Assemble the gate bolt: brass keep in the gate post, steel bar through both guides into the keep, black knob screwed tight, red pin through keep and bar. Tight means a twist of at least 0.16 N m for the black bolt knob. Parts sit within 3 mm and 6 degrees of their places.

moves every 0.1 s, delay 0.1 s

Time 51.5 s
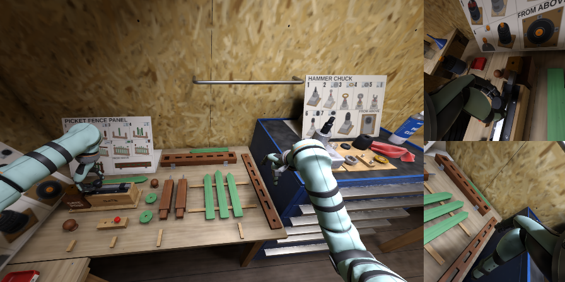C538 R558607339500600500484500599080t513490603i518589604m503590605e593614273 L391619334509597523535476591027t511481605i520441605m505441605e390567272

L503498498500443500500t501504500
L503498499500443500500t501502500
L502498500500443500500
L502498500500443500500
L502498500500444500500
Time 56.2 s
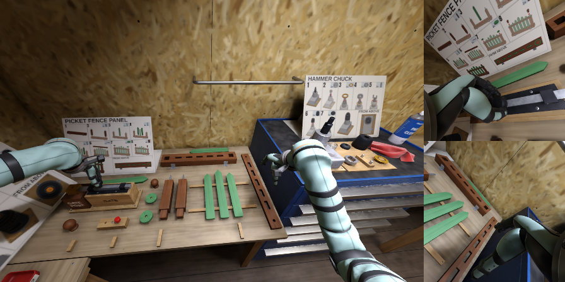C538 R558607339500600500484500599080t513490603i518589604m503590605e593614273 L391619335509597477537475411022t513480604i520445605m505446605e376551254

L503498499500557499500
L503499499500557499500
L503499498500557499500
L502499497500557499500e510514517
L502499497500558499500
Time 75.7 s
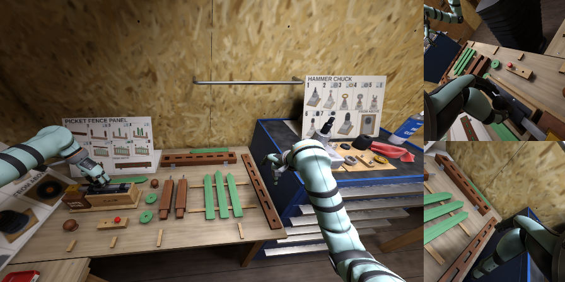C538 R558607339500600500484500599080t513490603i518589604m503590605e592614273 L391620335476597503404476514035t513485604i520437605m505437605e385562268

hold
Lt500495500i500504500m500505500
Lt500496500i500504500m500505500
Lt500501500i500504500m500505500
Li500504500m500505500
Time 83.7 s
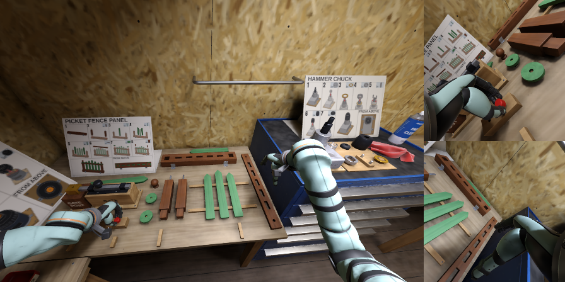C538 R558607340500600500484500599080t513490603i518589604m503590605e592614273 L415641310500600500508500400012t513475605i520450605m505450606e370566237

Lt501487496i499505498
Li499507498m499506497
L501496499
L501488499
L500478499
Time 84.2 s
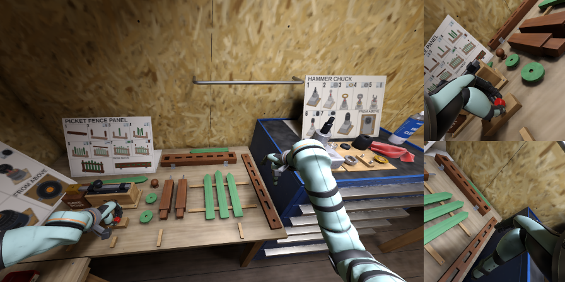C538 R558607340500600500484500599080t513490603i518589604m503590605e592614273 L415639310500600500508500400010t513474604i521450605m505451605e370565237

L500467499
L500458500
L499454500
L494455502
L483460507
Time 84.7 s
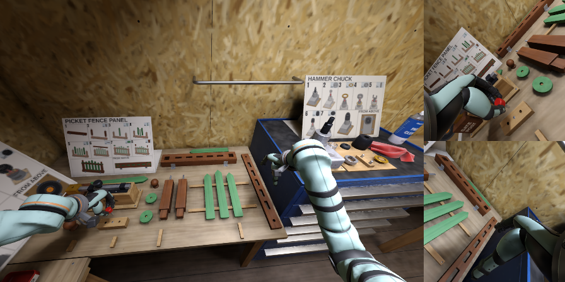C538 R558607340500600500484500599080t513490603i518589604m503590605e592614273 L413618311500600501508501400010t513474604i521450605m505451605e368551233

L472467513
L462479517
L455490520
L453494521
L454495521
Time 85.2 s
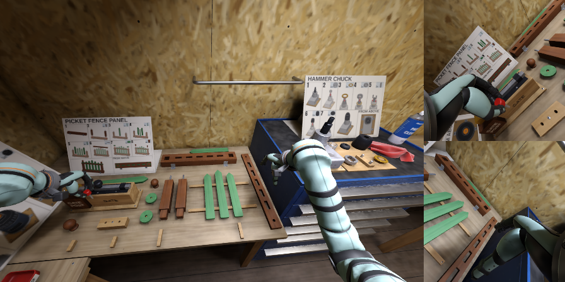C538 R558607340500600500484500599080t513490603i518589604m503590605e592614273 L392608321501600500508500400010t513474604i521450605m505451605e368545230

L454495520
L455495520
L458496519
L465499516
L479505509
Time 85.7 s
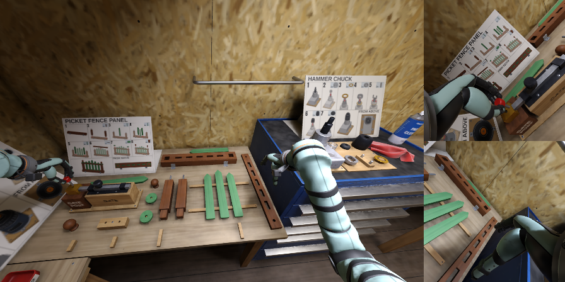C538 R558607340500600500484500599080t513490603i518589604m503590605e593614273 L369607331501600500508500400010t513474604i521450605m505451605e369549236

L491509503
L498507500
L501503499
L502501499
L501501499
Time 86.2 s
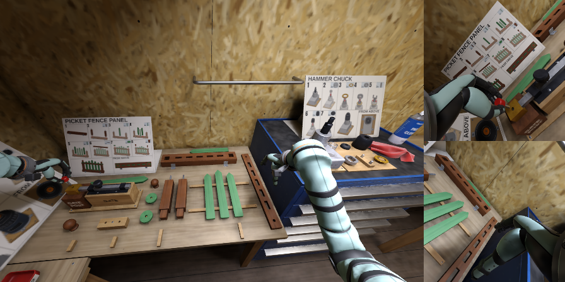C538 R558607339500600500484500599080t513490603i518589604m503590605e593614273 L366611332500600500508500400010t513474604i521450605m505451605e369551237

hold
L501499499
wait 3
L501499499i498508497
hold
L501500499e501497504
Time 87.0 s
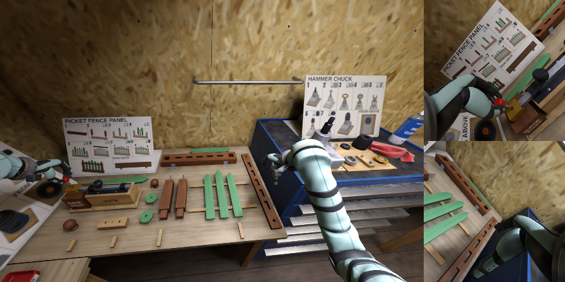C538 R558607340500600500484500599080t513490603i518589604m503590605e593614273 L366612332500600500508500400010t513474604i520450605m505451605e369552237

L500502498e501498502
Re502499501 L500503498
L501504499
L501504499
L501503499
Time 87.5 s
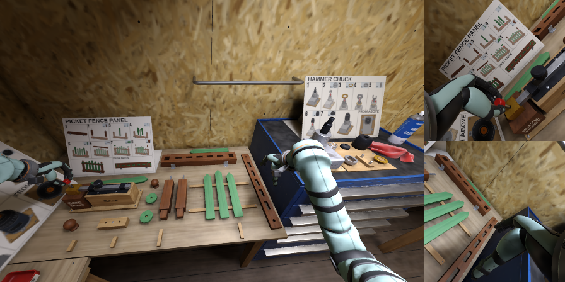C538 R558607339500600500484500599080t513490603i518589604m503590605e593614273 L366614332500600500508500400010t513474604i520451605m505451605e369552237

L501504499
L501503499
L501503499
L501504499
L500504499
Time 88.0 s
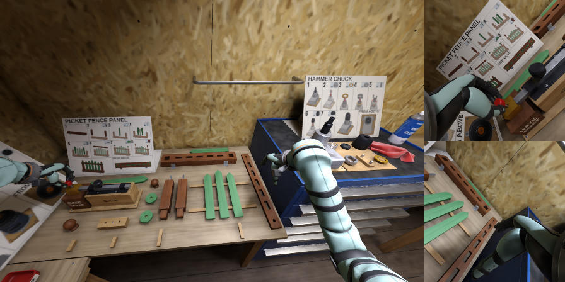C538 R558607340500600500484500599080t513490603i518589604m503590605e593614273 L366617332500600500508500400010t513474604i520451605m505451605e369553238

L500503499
L501503499
L501504499
L501504499
L501504499
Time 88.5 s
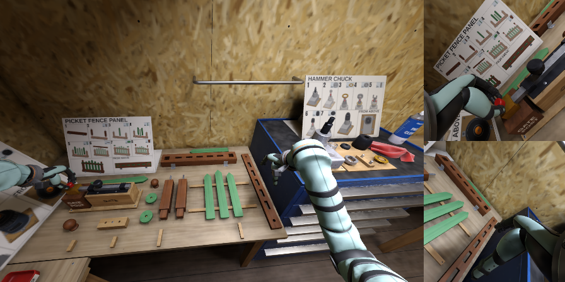C538 R558607339500600500484500599080t513490603i518589604m503590605e593614273 L366620332500600500508500400010t513474604i520451605m505451605e369555238

L501503499
hold
hold
Lt500493498i499505498m500503499
Lt500499500i500501500m500501500
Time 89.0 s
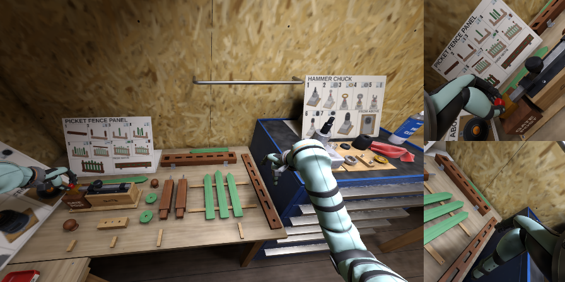C538 R558607340500600500484500599080t513490603i518589604m503590605e593614273 L366621332500600501508501400010t513474604i520451605m505451605e369555239

Lt500501500i500499500m500499500
Lt500501500i500498500m500498500
Lt500502500i500498500m500498500
L501499499t500502500i500497500m500497500
Lt500507500i500491500m500492500
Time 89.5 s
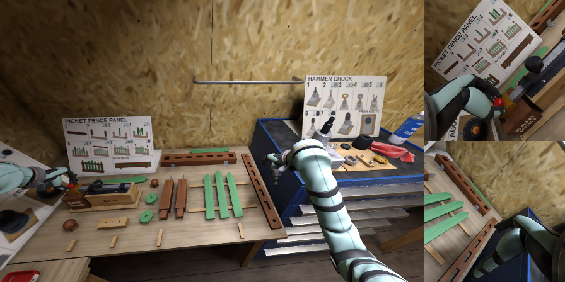C538 R558607339500600500484500599080t513490603i518589604m503590605e593614273 L366622332500600500508500400016t512477604i520448605m505448605e370556238

Lt500510500i500488500m500488500
Lt500508500
Lm501494500
hold
L501497499
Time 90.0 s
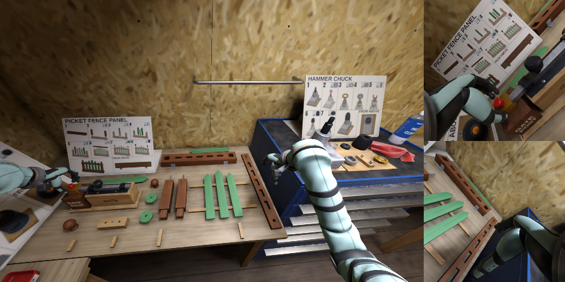C538 R558607339500600500484500599080t513490603i518589604m503590605e593614273 L366622332500600500508500400037t512485605i520436605m505436605e369556238

hold
L501498499
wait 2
L501491499
L501483499
L503474497
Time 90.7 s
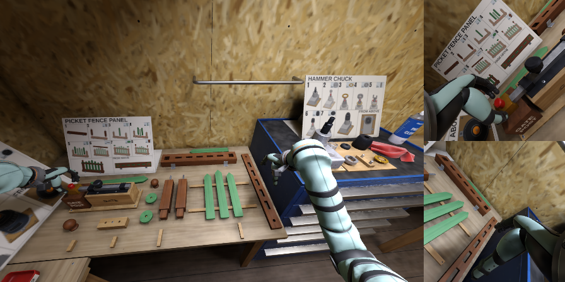C538 R558607339500600500484500599080t513490603i518589604m503590605e593614273 L366620332500600500508500400037t512486605i520436605m506436605e369555238

L505468493
L511467486
L518471478
L520477474500500499500
L519483475
